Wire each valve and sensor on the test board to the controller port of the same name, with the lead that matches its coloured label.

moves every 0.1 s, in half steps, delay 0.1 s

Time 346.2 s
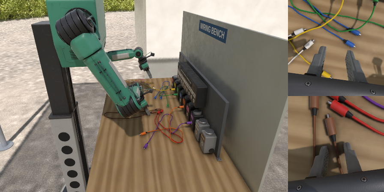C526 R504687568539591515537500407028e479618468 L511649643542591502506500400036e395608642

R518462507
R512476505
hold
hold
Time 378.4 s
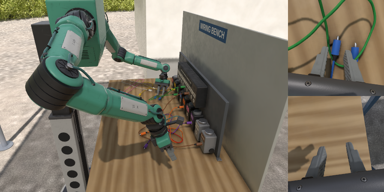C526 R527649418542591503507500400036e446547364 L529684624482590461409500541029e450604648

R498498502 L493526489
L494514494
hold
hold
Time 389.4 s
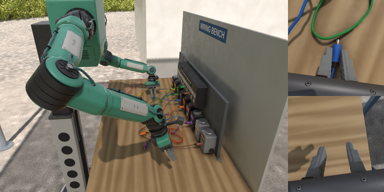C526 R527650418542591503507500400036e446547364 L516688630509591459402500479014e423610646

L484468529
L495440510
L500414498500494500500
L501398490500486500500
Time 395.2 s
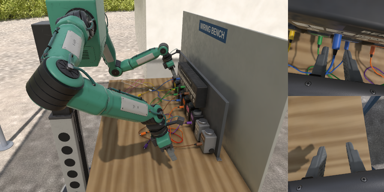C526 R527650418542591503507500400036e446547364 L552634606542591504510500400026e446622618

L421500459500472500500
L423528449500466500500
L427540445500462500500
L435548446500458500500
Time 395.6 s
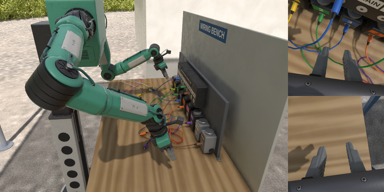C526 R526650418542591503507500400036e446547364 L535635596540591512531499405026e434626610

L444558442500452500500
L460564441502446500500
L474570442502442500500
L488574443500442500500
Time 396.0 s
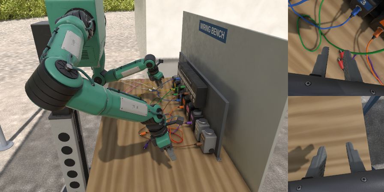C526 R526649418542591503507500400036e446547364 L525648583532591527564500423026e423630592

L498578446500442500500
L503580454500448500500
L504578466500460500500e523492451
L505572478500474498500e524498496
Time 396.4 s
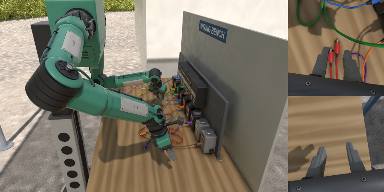C526 R527650417542591503507500400036e446547364 L525666572518591538589500455026e424629571

L507556492498488498500e521502519
L504536502498496500500e513502517
L500514502
hold
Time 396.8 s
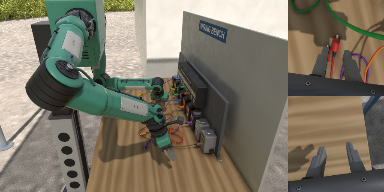C526 R527649418542591503507500400036e446547364 L527676570515591539593500463026e428628572

hold
hold
hold
L507510520
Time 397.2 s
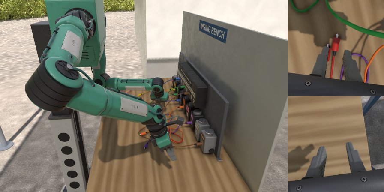C526 R527650417542591503507500400036e446547364 L527676570515591539593500463026e428628572

L514524537
L513536541500502500500
L510542533
L503542516
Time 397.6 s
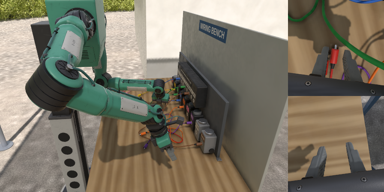C526 R527650418542591503507500400036e446547364 L529683577516591539593500462026e430629575

L496536498500500498500
L491520483
L489506477
L491500485
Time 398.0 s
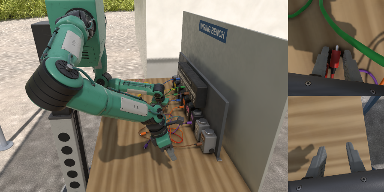C526 R527650418542591503507500400036e446547364 L529689575516591539593500462026e430629575

hold
hold
L500498502500500500474
hold
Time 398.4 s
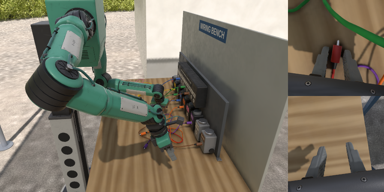C526 R527650418542591503507500400036e446547364 L528689574516591539593500462026e429629574

hold
hold
hold
hold
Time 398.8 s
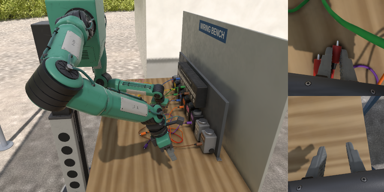C526 R527650418542591503507500400036e446547364 L528689574516591539593500462014e429629574

L496470502500510500500
L494438504500520500500e482504523
L493412508500528500500e480504535
L493400514500534500500e483504541
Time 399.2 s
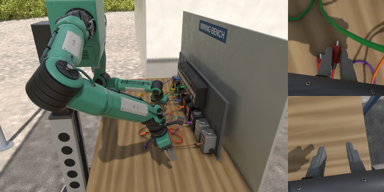C526 R527650418542591503507500400036e446547364 L528680574520590538588500453014e427629576

L492402528500540500500e484504555
L491408546500544502500e485502573
L489424567500546502500e484496593
L488440585500548500500
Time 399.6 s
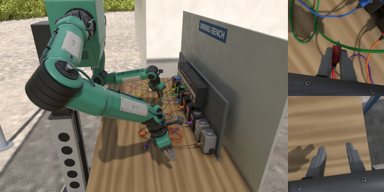C526 R527650418542591503507500400036e446547364 L526659581531591530570500428014e423630589

L488454595498546500500
L489464600498542500500
L491476602500536500500
L491484604500532500500
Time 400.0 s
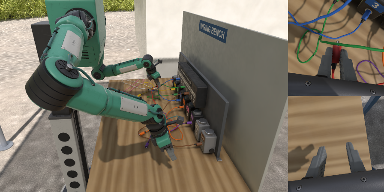C526 R527649418542591503507500400036e446547364 L524650602539591517542500409014e417626612

L493494606500526500500
L493504608500520500500
L493512610500516500500
L493516608500514500500
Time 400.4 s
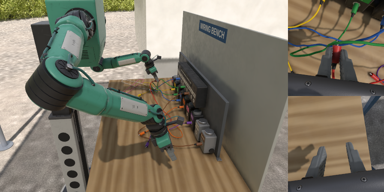C526 R527650418542591503507500400036e446547364 L523650624541591510524500403014e411618632

L495516606500514500500
L497518606500514500500
L503524604502512500500
L514532597502510498500
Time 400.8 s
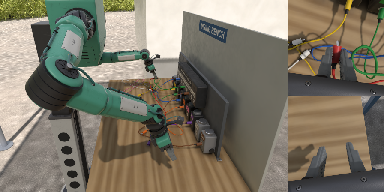C526 R527649418542591503507500400036e446547364 L523654647542591505514500401014e407609645

L532544584500508500500
L547554571500506500500
L559558552
L562558532
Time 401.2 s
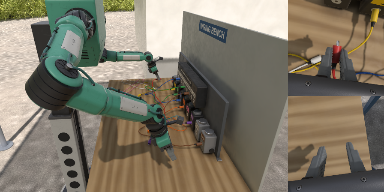C526 R527649418542591503507500400036e446547364 L531665665542591503508500400014e414606651

L561550518
L555540510500502500500
L548532505
L540524503
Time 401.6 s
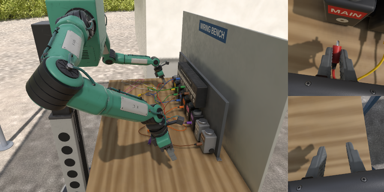C526 R527649418542591503507500400036e446547364 L544676669542591503507500400014e430608648

L522512501
hold
hold
hold
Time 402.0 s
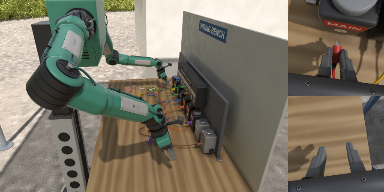C526 R527650418542591503507500400036e446547364 L549678669542591503507500400014e437609646

hold
hold
L500498500
L500498498
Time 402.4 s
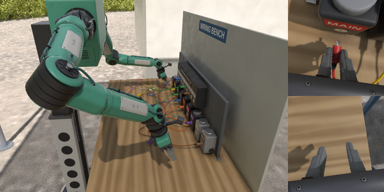C526 R527649418542591503507500400036e446547364 L549678669542591503507500400014e437609646

hold
hold
hold
L508500501
L518500501500500498500
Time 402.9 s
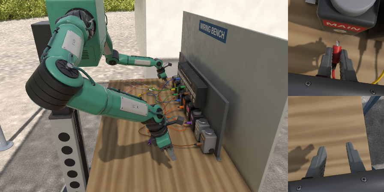C526 R527649418542591503507500400036e446547364 L549678669542591503507500400014e437609646

L520498501
L516498501
L514498503
L518498503
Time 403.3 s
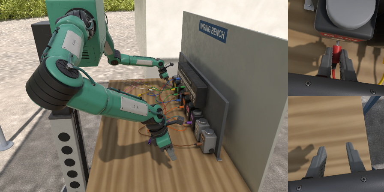C526 R527650418542591503507500400036e446547364 L553678669543590503507500400014e441609645

L526494502
L538492505
L536494504
hold
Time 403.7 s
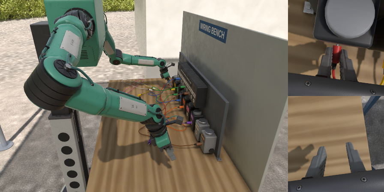C526 R526649418542591503507500400036e446547364 L555678669541591503507500400014e446608644

L520494503
L512494503
L502496502
L496498500
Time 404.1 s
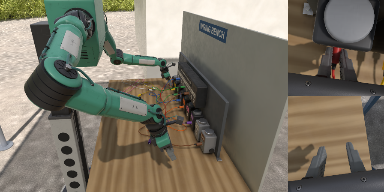C526 R526649418542591503507500400036e446547364 L556678669540592502507500400014e446608644

L494498500
hold
hold
L496498498500500500522
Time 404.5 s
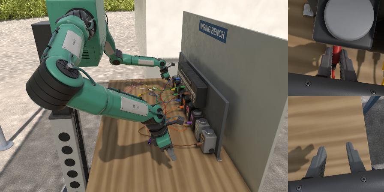C526 R527650418542591503507500400036e446547364 L556678669543590503507500400014e444609644

hold
hold
hold
L490486501
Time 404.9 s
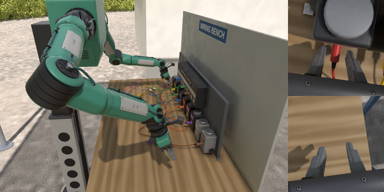C526 R527649418542591503507500400036e446547364 L555678669543590503507500400036e444609644

L472464498
L456440493500498500500
L445422484500492500500
L444414468500484500500
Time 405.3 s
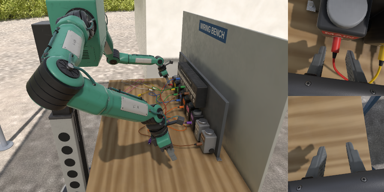C526 R527650418542591503507500400036e446547364 L550671668543590504508500400036e436608647

L453416451500476500500
L460420441500470500500
L464422435500468500500
L464422433500466500500
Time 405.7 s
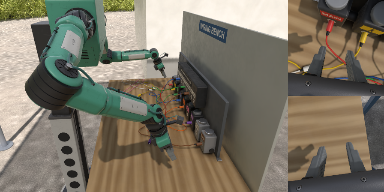C526 R526649418542591503507500400036e446547364 L540653659542590511524500403036e424608648

L464422433500466500500
L461432429498462500500
L455448421498458500500
L452474413500456500500
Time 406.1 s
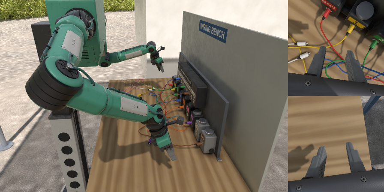C526 R527649418542591503507500400036e446547364 L532637644538590521548500412036e422613642

L450504408500454500500
L450524406500452500500
L450534408500452500500
L450538410500454500500
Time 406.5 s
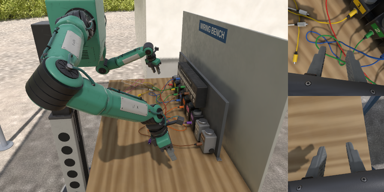C526 R527650418542591503507500400036e446547364 L521636625529590532575499434036e421622625

L452540413500454500500
L452544413500454500500
L450546412500456500500
R498498502 L452548415500456500500e473510388
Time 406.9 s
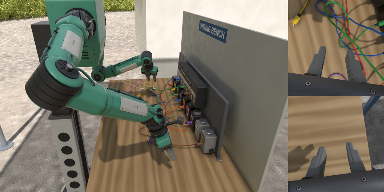C526 R527650418542591503507500400036e446547364 L511645605516590540593499464036e417628603

L452550415498456500500e466500351
L452554415498456500500e464488345
L453556419500458500500e473484396
L457564427500462500500e481490449
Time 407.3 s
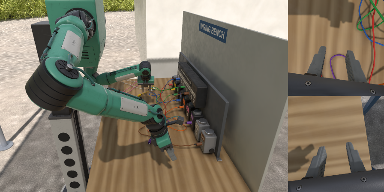C526 R527650418542591503507500400036e446547364 L500656586502591542600499497036e410628574

L464572441500468500500e491496487
L475572460498478500500e497502508
L487560483498490500500e501502510
L494538496
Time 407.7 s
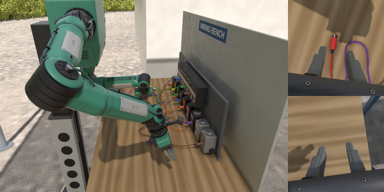C526 R527650418542591503507500400036e446547364 L493672573491590542598500521036e407627569

L498516500
hold
hold
L498498502
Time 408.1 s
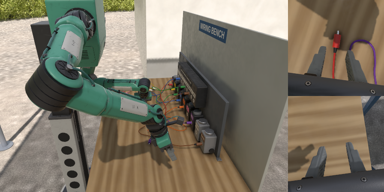C526 R527650417542591503507500400036e446547364 L493677572491591541598500522036e407627569

hold
L498502504
L497520514500498500500
L494540524
L492542524
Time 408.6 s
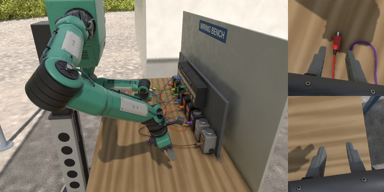C526 R527650417542591503507500400036e446547364 L492680573490591541597500523036e407627570

L495534520
L495530516
L495526514500500500464
L495514508
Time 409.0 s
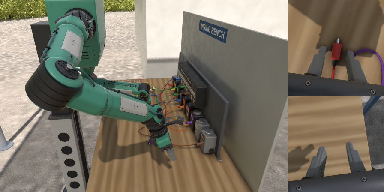C526 R527650418542591503507500400036e446547364 L491688577490591541597500523034e406627572

L498504504
hold
L498496502
L498472502e500500504
L500440502e498500504
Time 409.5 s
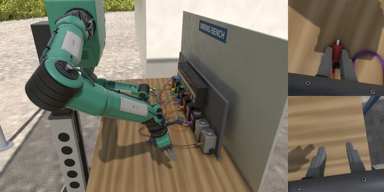C526 R527650418542591503507500400036e446547364 L491688578490591541597500523015e406627572

L504412502500504500500e500500502
L510398505500512500500e508502507
L523394510500526500500e516504503
L537396515500540500500e519502481
